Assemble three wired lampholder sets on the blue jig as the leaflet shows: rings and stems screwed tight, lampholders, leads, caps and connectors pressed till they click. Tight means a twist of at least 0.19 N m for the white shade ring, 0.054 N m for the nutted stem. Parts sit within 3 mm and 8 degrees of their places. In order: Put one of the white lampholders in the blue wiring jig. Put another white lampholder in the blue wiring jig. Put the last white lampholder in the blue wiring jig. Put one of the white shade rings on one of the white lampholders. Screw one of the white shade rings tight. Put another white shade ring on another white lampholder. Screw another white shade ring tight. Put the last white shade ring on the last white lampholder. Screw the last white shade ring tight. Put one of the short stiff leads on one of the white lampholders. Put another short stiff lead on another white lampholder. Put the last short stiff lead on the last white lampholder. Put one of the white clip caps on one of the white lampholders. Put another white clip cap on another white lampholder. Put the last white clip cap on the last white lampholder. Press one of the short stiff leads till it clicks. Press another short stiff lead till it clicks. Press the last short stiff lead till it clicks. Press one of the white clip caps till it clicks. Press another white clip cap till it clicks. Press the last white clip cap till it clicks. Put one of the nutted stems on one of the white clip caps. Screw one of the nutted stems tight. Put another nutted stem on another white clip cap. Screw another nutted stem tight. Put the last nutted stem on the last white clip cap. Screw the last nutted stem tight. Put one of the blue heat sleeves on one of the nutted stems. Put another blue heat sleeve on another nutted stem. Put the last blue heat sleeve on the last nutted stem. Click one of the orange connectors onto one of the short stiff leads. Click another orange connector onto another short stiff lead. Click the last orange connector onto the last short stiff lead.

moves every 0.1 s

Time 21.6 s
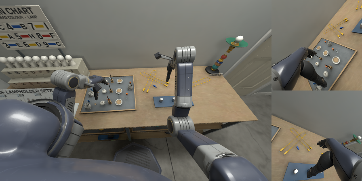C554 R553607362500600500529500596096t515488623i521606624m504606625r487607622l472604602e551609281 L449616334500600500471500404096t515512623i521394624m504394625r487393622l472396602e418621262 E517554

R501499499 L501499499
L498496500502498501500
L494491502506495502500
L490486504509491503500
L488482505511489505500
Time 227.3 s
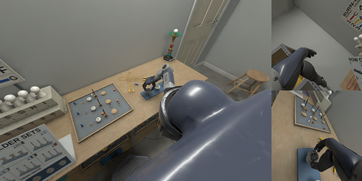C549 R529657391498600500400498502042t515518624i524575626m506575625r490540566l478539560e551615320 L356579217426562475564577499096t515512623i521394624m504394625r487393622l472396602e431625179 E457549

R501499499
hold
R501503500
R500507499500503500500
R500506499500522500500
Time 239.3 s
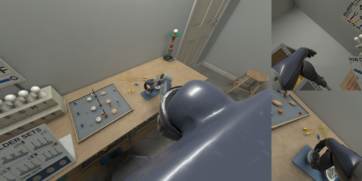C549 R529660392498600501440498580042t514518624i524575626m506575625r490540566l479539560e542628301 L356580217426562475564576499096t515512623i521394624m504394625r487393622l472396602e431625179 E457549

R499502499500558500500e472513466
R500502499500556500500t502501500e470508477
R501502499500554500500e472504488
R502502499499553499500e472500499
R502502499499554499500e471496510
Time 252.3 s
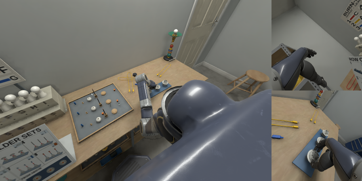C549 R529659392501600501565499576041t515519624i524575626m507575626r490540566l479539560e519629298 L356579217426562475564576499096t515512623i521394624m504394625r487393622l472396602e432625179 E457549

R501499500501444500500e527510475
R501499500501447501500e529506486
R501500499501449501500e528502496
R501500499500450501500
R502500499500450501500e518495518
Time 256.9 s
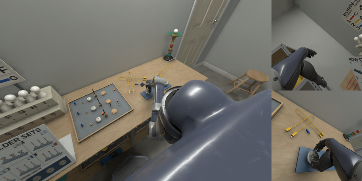C549 R529659392500600501471499596042t515518624i524575626m507576626r490540567l479539560e531631294 L356579217426562475564576499096t515512623i521394624m504394625r487393622l472396602e431625179 E457549

R502500500500445501500e522488535
R501500500500442501500
R503499500500441501500
R502499500500440501500
R502501500499456501500
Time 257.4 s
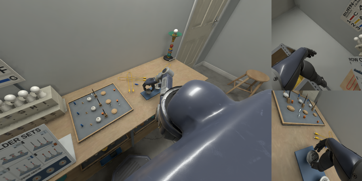C549 R529660392499600501402499519043t515518625i524575626m507576626r490540567l479539560e542620316 L356579217426562475564577499096t515512623i521394624m504394625r487393622l472396602e431625179 E457549

R502504499499481501500
R501505498500511500500
R501503498500539500500
R500501497499555500500
R500501497499560500500
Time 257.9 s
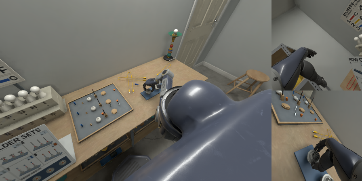C549 R529661392499600501412498548043t513518624i524575626m507576626r490540567l479539560e539624309 L356579217426562475564577499096t515512623i521394624m504394625r487393622l472396602e431625179 E457549

R500501498500559500500t503501500
R500501499501556500500
R500501499501552500500t504501500m499498499
R500501499500549500500m499497499e480504481
R500501499500548500500
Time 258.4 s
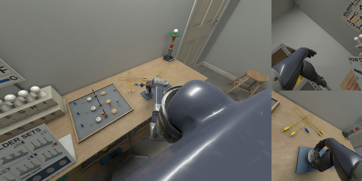C549 R529661392500600501494499600043t515518624i524575626m506578626r490540567l479539560e530631291 L356579217426562475564577499096t515512623i521394624m504394625r487393622l472396602e431625179 E457549

R500501499500547500500m500496499e484499499
R501501499500548500500i500500499m500495499
R500501499500550500500
R501501499500555499500m500494499
R501501499500559499500m500493499
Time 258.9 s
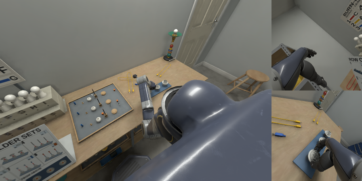C549 R529662392501600501576499565043t517519624i524575625m506578626r490540567l479539560e520629298 L356579217426562475564577499096t515512623i521394624m504394625r487393622l472396602e431625179 E457549

R500501499500561500500
R499500499500553500500t499500500
R499496499499531499500m500493498
R499493499499503499500m499492498
R500493499500472500500i500500501
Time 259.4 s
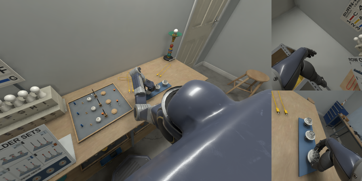C549 R529660392502600500600498503040t516518624i524575625m506573624r490540567l479539560e512619313 L356579216426562475564577499096t515512623i521394624m504394625r487393622l472396602e432625178 E457549

R500496498500450501500t499500500m500499500
R500498498500442501500m500501500
R500499499501441500500
R501499500501443500500m501501500e525513469
R502499500501446500500m501502501e528508480
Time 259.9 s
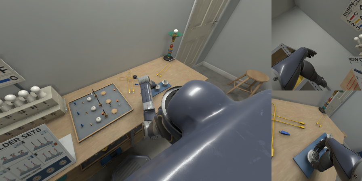C549 R529659392501600501550499587041t515518624i524575626m506573625r490540567l479539560e524631293 L356579217426562475564576499096t515512623i521394624m504394625r487393622l472396602e431625179 E457549

R501500500500447500500e528503491
R501500499500448500500e528499501
R502500499500447501500e531496511
R503501499500445501500
R503501500500443501500e529487533
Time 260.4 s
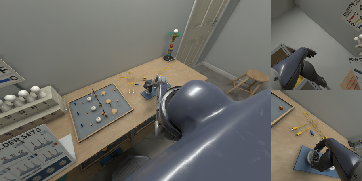C549 R529660392500600501453499588041t515518624i524575626m507575625r490540567l479539560e539630296 L356579217426562475564577499096t515512623i521394624m504394625r487393622l472396602e431625179 E457549

R502500500500441501500
R504500500499441500500
R503499500499440500500
R503498499499456501500
R502497499499480501500
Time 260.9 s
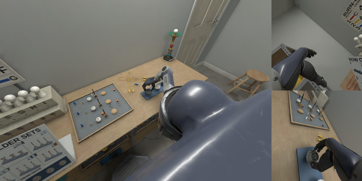C549 R529660392498600501400498506042t515518624i524575626m507575625r490540567l479539560e551616319 L356579217426562475564577499096t515512623i521394624m504394625r487393622l472396602e431625178 E457549

R501498498
hold
hold
hold
hold
R501500499
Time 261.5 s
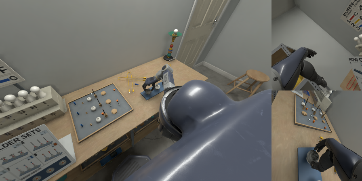C549 R529660392498600500400498502042t515518624i524575626m507575625r490540567l479539560e551615320 L356579217426562475564577499096t515512623i521394624m504394625r487393622l472396602e431625179 E457549

R501500499
hold
hold
R500503499
R500507499500504500500
R500506499500525500500
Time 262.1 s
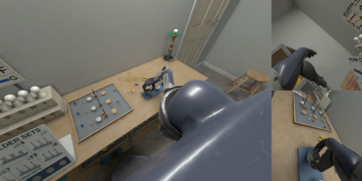C549 R529661392498600500400498509042t515518624i524575626m507575625r490540567l479539560e551615320 L356579217426562475564577499096t515512623i521394624m504394625r487393622l472396602e431625179 E457549

R500502499500547500500
R500502498500558500500m499501500
R500502498500560500500
R500502499500559500500
R499502499500558500500e470513466
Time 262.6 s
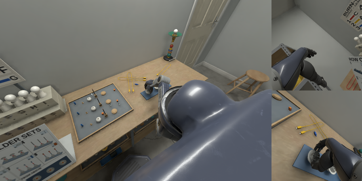C549 R529662392499600501459498591042t514518624i524575626m506575625r490540567l479539560e540629297 L356579217426562475564576499096t515512623i521394624m504394625r487393622l472396602e431625179 E457549

R500502499500556500500t502501500m500501501e467508476
R500502499500553499500e470503487
R501502499500552499500e473500498
R501502499500553500500t502501500
R501502499500554500500m499500501
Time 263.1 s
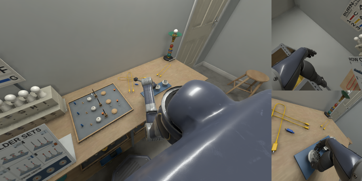C549 R529662392500600502554498584042t516519624i524575626m507576625r490540567l479539560e526631292 L356580217426562475564576499096t515512623i521394624m504394625r487393622l472396602e432625179 E457549

R501503499499557499500m499499501
R501503499499560500500t500500501
R501503499499561500500m500499501
R501501498499551500500t499500500
R500497498499528500500
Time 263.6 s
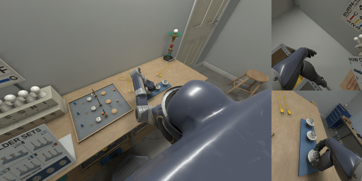C549 R529661392502600501600498501042t516519625i524575626m506576626r490540567l479539560e514620312 L356579217426562475564576499096t515512623i521394624m504394625r487393622l472396602e432625179 E457549

R500494498499500500500
R501494498500469500500
R501497498500448501500m500500499
R500499498500441500500
R500499499500441500500
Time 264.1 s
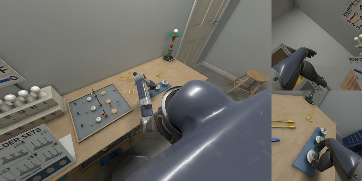C549 R529660392501600501573499568041t515519624i524575626m506575625r490540567l479539560e520628300 L357579216426562475564576499096t515512623i521394624m504394625r487393622l472396602e432625179 E457549

R501499499500443500500
R501499500501445500500e526507479
R501499500501447501500e530503490
R501500499501448501500e530500501
R501499500501446501500e533496512
